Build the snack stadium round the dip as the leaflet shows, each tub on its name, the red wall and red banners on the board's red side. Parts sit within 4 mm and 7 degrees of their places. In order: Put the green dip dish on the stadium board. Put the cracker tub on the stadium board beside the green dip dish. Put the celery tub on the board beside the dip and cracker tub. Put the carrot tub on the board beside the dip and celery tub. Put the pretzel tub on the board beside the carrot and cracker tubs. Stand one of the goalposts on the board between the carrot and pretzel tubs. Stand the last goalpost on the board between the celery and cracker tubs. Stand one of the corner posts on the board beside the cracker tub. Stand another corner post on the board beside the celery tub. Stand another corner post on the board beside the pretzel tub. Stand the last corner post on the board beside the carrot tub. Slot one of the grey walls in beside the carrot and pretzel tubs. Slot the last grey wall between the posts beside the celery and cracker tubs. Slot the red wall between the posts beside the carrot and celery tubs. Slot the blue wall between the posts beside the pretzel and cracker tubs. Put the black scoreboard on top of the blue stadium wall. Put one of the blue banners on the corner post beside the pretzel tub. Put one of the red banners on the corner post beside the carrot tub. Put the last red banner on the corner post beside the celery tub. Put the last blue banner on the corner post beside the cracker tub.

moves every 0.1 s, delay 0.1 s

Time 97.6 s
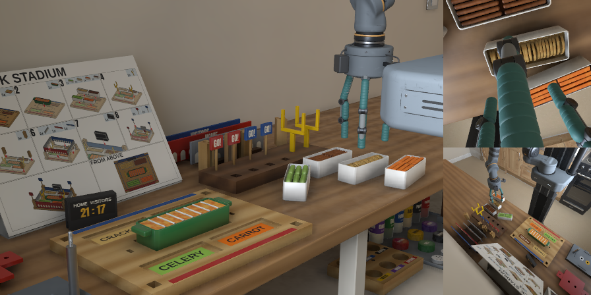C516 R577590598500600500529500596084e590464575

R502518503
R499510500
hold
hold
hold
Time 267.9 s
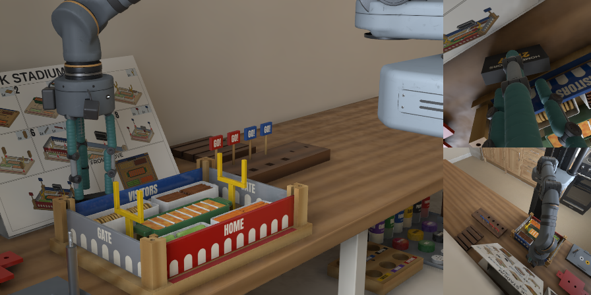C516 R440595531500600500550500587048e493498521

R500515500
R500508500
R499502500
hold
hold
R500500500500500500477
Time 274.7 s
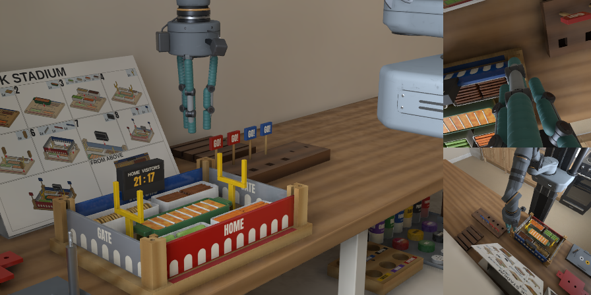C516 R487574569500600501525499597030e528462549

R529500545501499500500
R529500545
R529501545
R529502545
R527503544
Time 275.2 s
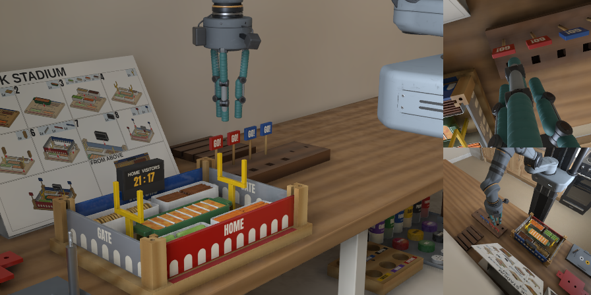C516 R505574596500600501524499597030e541464566

R524508538500499500500
R519513530
R511515517
R504514507
R500508502
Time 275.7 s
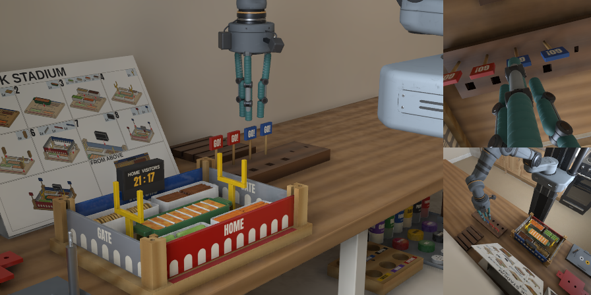C516 R515579612500600501523500597030e546470575

R500502500
hold
hold
hold
hold
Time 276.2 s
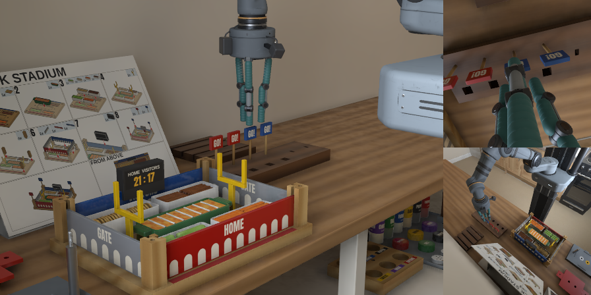C516 R515581612500600501523499597030e545472576

R500509501500501499500
R500517501
R500519501
R500516501
R500509500500500500500
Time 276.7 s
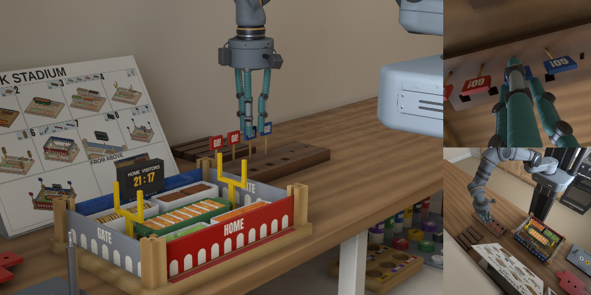C516 R515587613501600501524499597030e544476577

hold
hold
R500500500500500500479
hold
hold
hold
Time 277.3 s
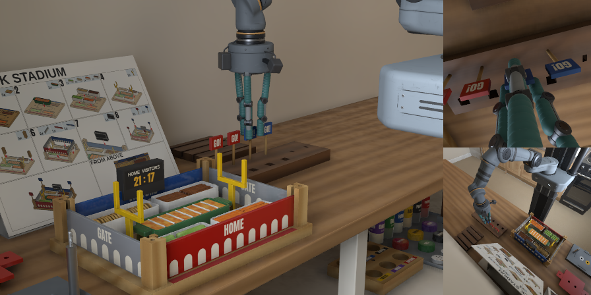C516 R515589613501600501524499597021e543477578

hold
hold
hold
hold
R500487500500500500506
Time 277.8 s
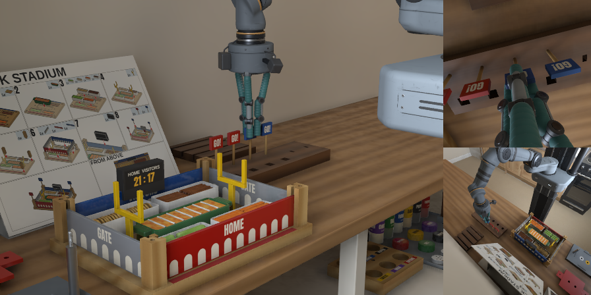C516 R515589613501600501524499597013e543477578

R500473500
R500459499
R499451497
R496448493
R493452487
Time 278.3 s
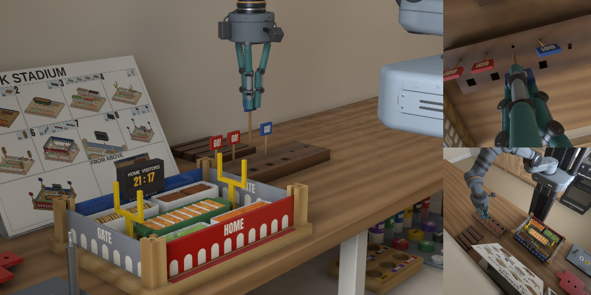C516 R515570612500600501524498597013e546467573

R489468478
R486484469499500500500
R481494459499501500500
R477498452
R476500449
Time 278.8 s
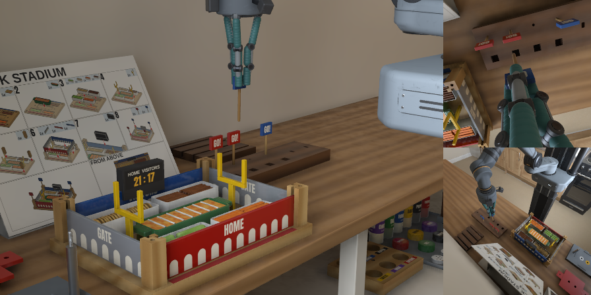C516 R506557593500600501525499597013e544455559

R476500448500500500500e489492473
R477500449500501500500
R478500452
R480506457
R483512466499500501500
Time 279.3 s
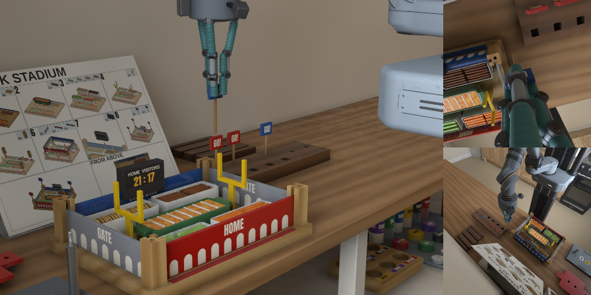C516 R494558567500600501526499597013e537451544

R491516481
R497515493
R500509499
hold
hold
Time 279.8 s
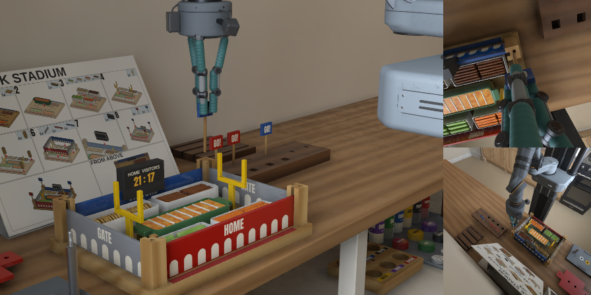C516 R491564561499600501526500597013e533453543

R500500500
hold
hold
R500501500
R500504500501500499500
R500505500
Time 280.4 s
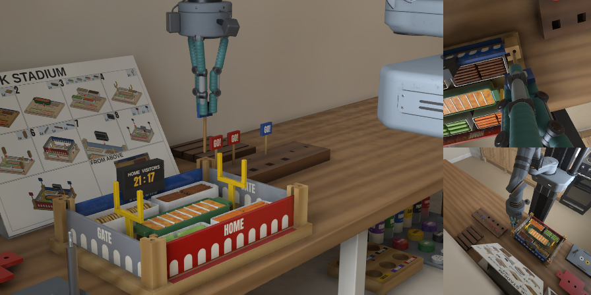C516 R491565561499600501526499597013e533453543

R500506500501501499500
R500506500
R500505500
R500505500
R500505500
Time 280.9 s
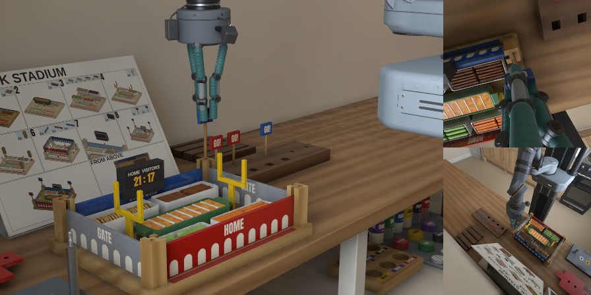C516 R491568561501600502527498596013e531455543

R500505500
R500506500
R500506500
R500505500
R500505500
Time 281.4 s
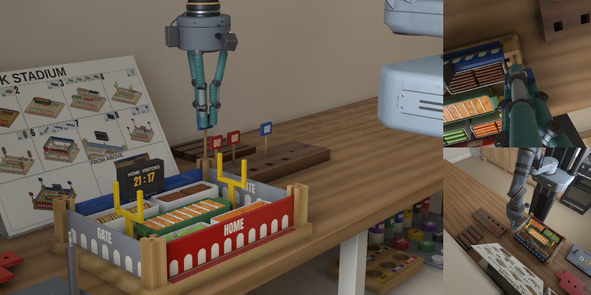C516 R491571561501600502526498596013e530457544

R500505500
R500504500
hold
hold
R500500500500500500510
R500500500500500500503
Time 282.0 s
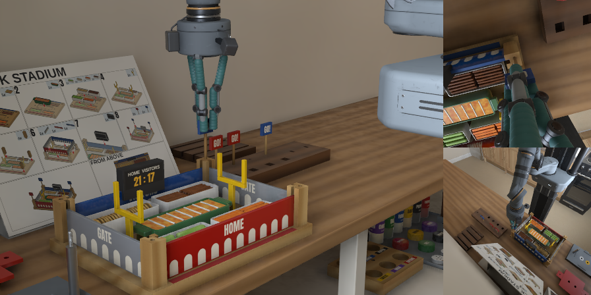C516 R491573561501600502526498596013e529458544

R500500500500500500517
hold
hold
hold
hold
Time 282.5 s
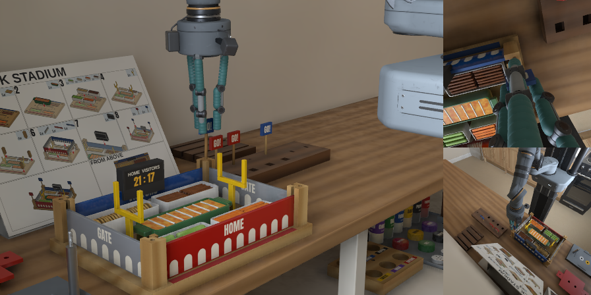C516 R491573561501600502526498596030e529458544

hold
R500488500
R500475501
R501464504
R504460510
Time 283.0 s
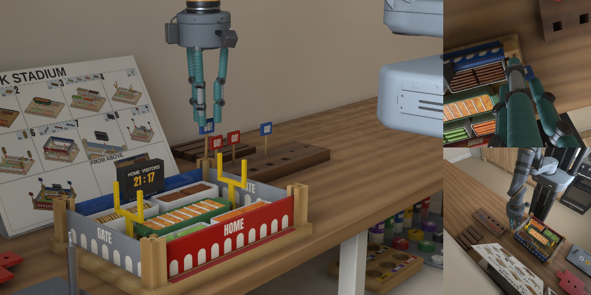C516 R491565562500600502526498596030e534453542

R508470523499499500500
R512484536
R516495546500499499500
R518499550500499500500
R518500549500499500500
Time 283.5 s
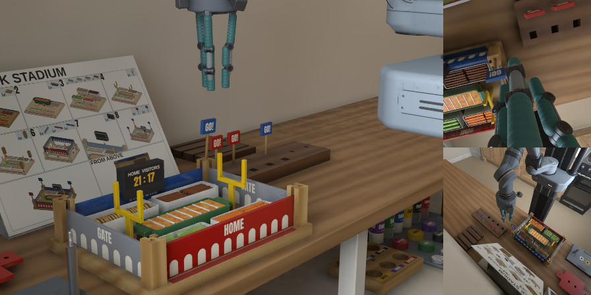C516 R496554576500600502525498597030e540451548

R517501546500499500500
R514508539
R510516531
R507531520501499501500
R504544513
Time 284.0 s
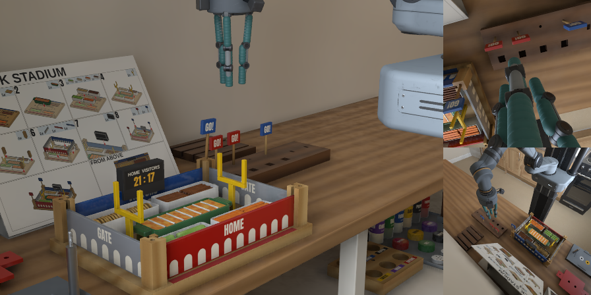C516 R504557599501600501524499597030e543458562

R502546506
R501539503
R500529501
R500518500
R500509499
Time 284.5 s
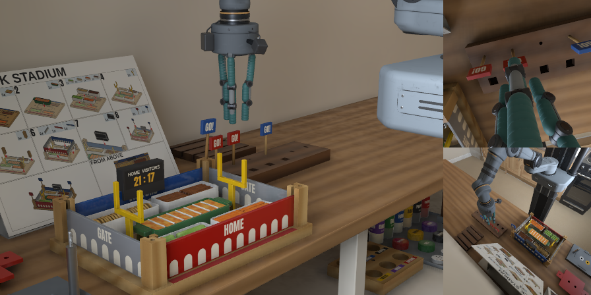C516 R506579603500600501523499597030e539469569

R500503499500500500500
hold
hold
hold
R500509500500500499500
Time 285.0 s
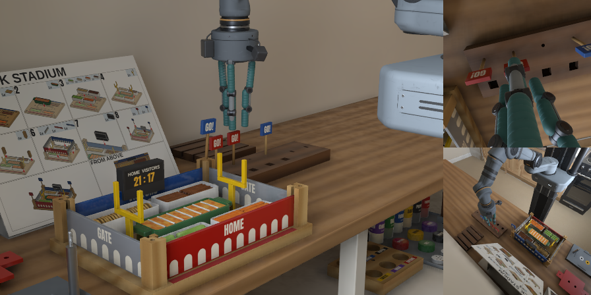C516 R506581602500600501523499597030e539470570

R500517501499500499500
R500519501
R500515500
R500508500
R500502500
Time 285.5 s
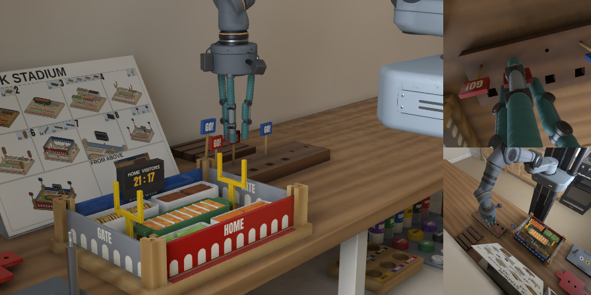C516 R506589603501600500523500597030e537475572

hold
hold
hold
R500500500500501500479
hold
hold
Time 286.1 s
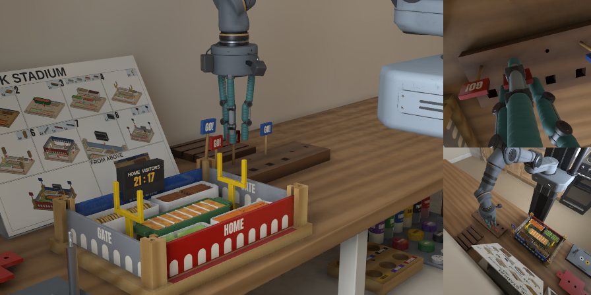C516 R506589603501600500524499597024e536476572

hold
hold
hold
hold
hold
R500488500
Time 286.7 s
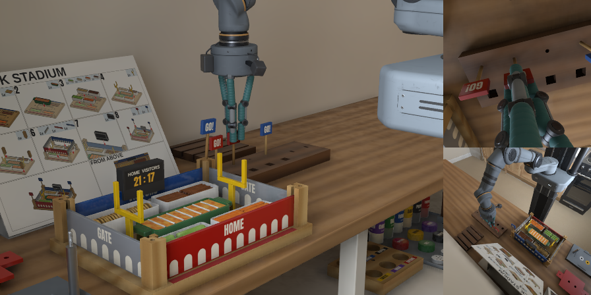C516 R506589603501600500524499597013e536476572

R500475499
R501462496
R503456490
R507463479
R512477466
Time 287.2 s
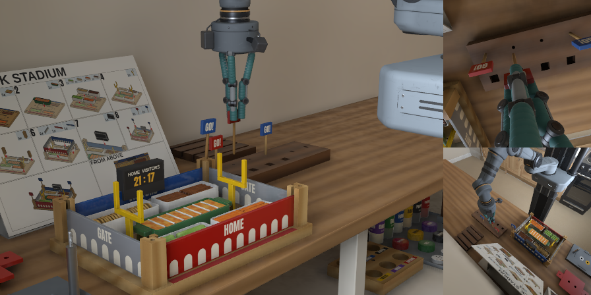C516 R506574601500600501524499597013e540465567

R515487457
R516491452
R516492450e515478473
R517492449499501499500
R518493449
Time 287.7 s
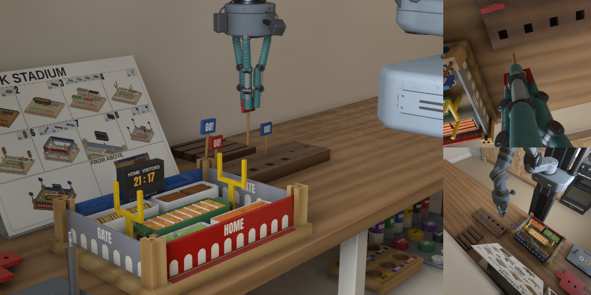C516 R513566578500600501524499597013e548450553

R517493449499501500500
R516493449
R516493449
R517493450
R517493449e520491477
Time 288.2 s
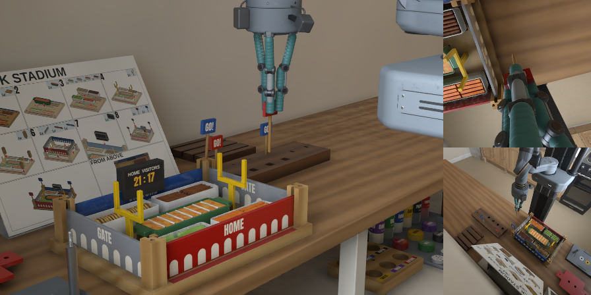C516 R524561548499600502525499597013e558439534

R516493450e522494481
R517494452499501500500e520496483
R514501459e512499487
R510509468e501504490
R505514481e493507494
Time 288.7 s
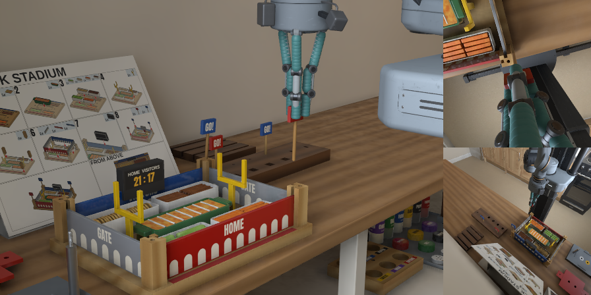C516 R532559525499600502526498597013e566437526

R501514493e492508498
R500509498
hold
hold
hold
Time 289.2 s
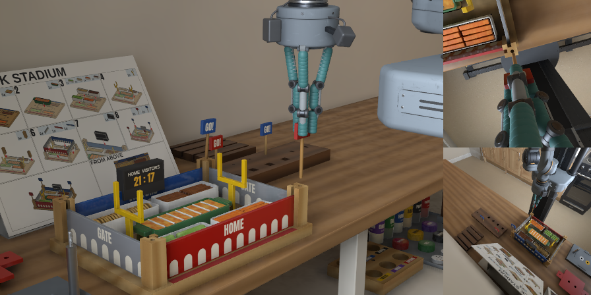C516 R533564520499600501526499597013e563440524

hold
hold
R499502500
R499505500
R500506500500500499500
R500505500
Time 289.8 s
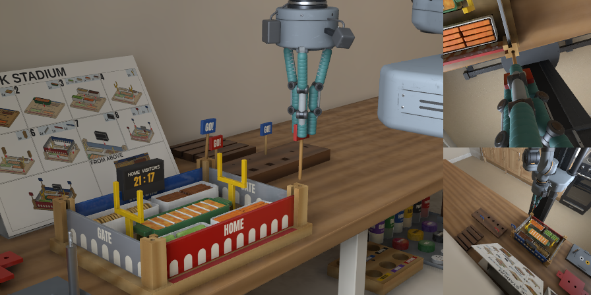C516 R533565520499600501526499597013e562440524

R499505500
R500506500
R500505500
R500505500
R500505500
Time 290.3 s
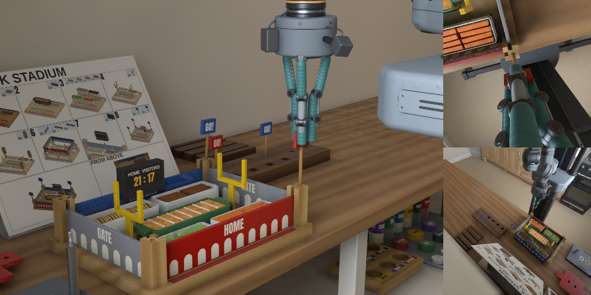C516 R533568520500600501526499597013e558442523

R500505500
R500505500
R501506501
R500506501
R500505500
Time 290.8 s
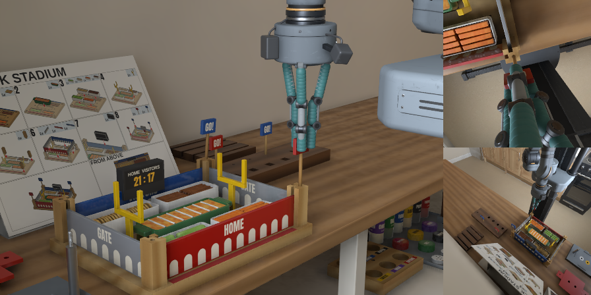C516 R533571520500600501526499597013e556444523

R500503500
hold
hold
R500500500500500500510
R500500500500500500503
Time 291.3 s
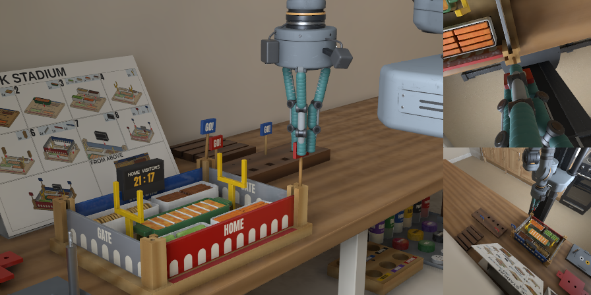C516 R533573520500600501526499597013e555444523

R500500500500500500517
hold
hold
hold
hold
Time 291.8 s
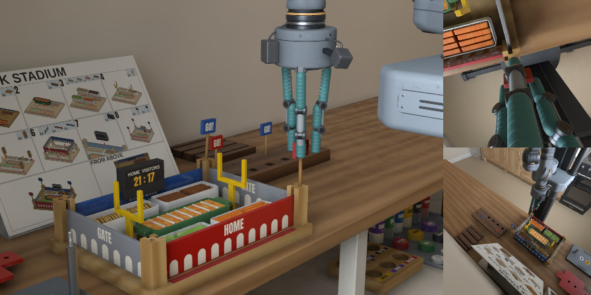C516 R533573520500600501526499597030e555444523

hold
hold
R500489500
R499479501e523490505
R496476508
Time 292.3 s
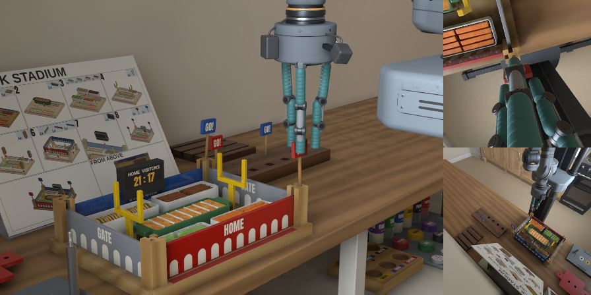C516 R533569520500600501526499597030e557443523

R492480517e518496512
R484490530
R478499542500499500500
R475505547
R475508548
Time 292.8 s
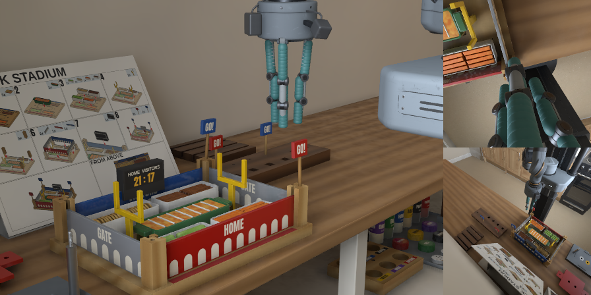C516 R525563535500600500525500597030e562442530

R476509548501499500500
R477509548
R476509547
R475510548
R475510547
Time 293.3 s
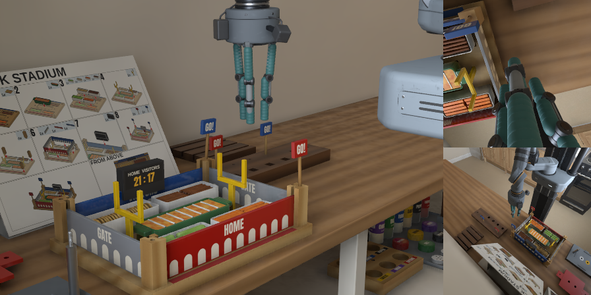C516 R511568563501600500524500597030e549453547

R476509547
R476510547502499501500
R476512545
R479516539
R484519530
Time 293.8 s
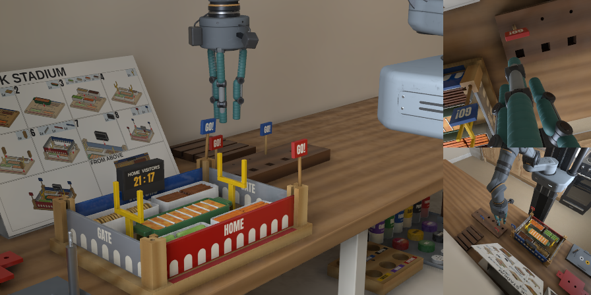C516 R499573586501600501524499597030e540464558

R491519517
R496515507
R498508501
R499503500
R500500500500499500500
